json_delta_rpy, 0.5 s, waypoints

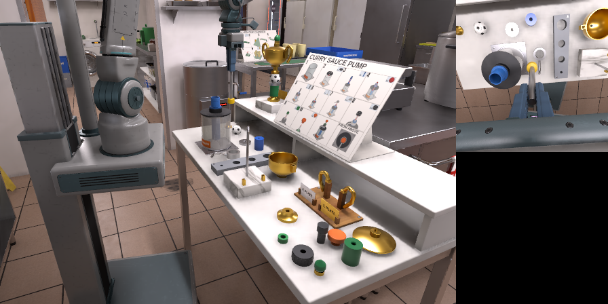R 433 191 345, 0 0 -100, 23 -97 0, 11. Base. Camera 211 -935 527, 17 90 -41, 98 -18 0

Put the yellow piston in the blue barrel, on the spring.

{"arm": {"position": {"x": -42.9, "y": 85.2, "z": 17.0}, "rotation": {"roll": 0.0, "pitch": -0.2, "yaw": 0.0}, "grip": 0.00}}
